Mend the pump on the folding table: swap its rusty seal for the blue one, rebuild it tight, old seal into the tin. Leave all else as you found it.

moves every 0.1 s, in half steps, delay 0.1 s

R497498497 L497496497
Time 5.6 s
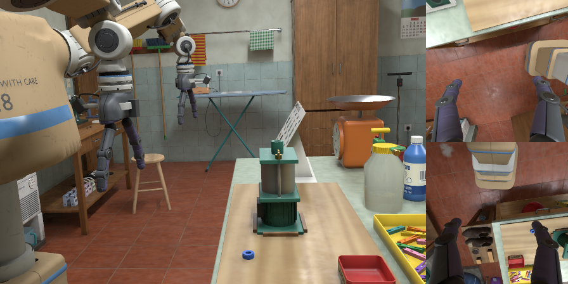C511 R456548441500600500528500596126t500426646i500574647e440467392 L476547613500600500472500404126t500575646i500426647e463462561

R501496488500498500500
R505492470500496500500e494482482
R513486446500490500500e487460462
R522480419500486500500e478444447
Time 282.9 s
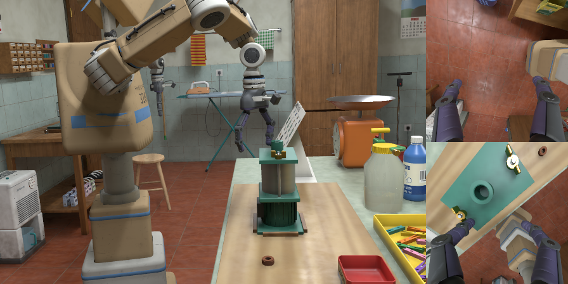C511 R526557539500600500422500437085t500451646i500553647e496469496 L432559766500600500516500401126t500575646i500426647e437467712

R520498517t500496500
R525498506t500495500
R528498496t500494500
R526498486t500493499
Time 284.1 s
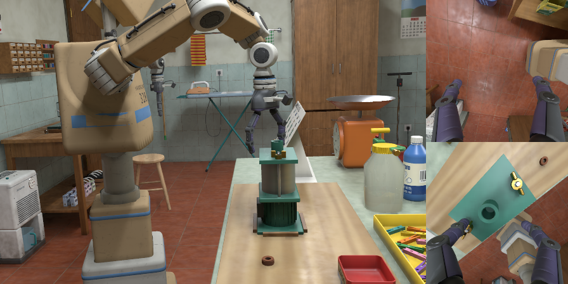C511 R531557532501600500422501437096t500441646i500553647e495469493 L432559766500600500516500401126t500575646i500426647e437467712

R468498506t500507501
R473498518t500507501
R482498524t500505500
R490498531
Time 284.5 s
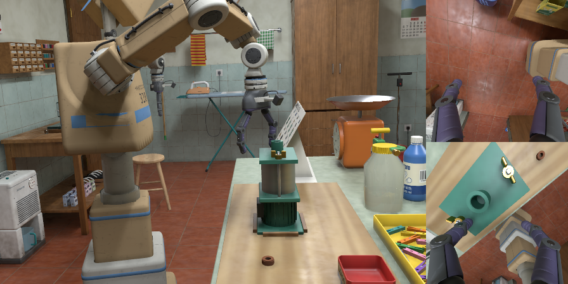C511 R526557535501600500422500437088t500449646i500553647e495469493 L432559766500600500516500401126t500575646i500426647e437467712

R499498531
R510498527t500498500
R519498521t500497500
R524500510t500495500
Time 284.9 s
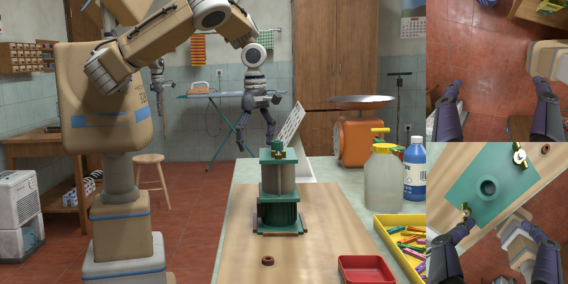C511 R528557541500600500422500437085t500452646i500553647e497469499 L432559766500600500516500401126t500575646i500426647e437467712

R527500498t500494500
R528498488t500493500
R523498481t500494499
R514498483t500495499
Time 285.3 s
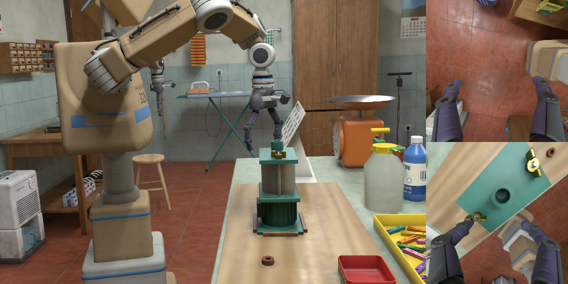C511 R533557540500600500423500436090t500446646i500553647e498470501 L432559767500600500516500401126t500575646i500426647e437467712

Rt500497499
hold
hold
R500498484t500501501
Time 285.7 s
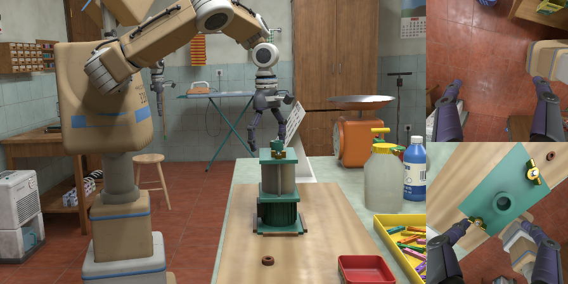C511 R534557539500600500423500437094t500443645i500553647e498470501 L432559766500600500516500401126t500575646i500426647e437467712

R501498471t500502501
R496498466t500503501
R487498468t500504500
R478498474t500505500
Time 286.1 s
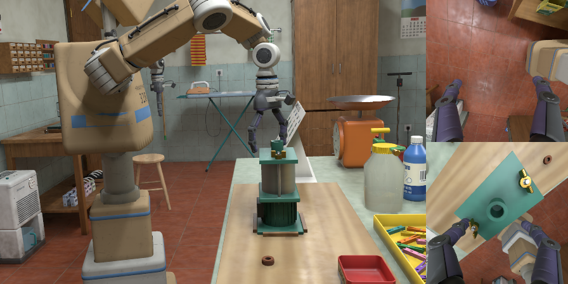C511 R534557533500600500423501437094t500443646i500553647e497470496 L432559766500600500516500401126t500575646i500426647e437467712

R471498483
R468498494t500506501
R470498503
R474498514t500505500
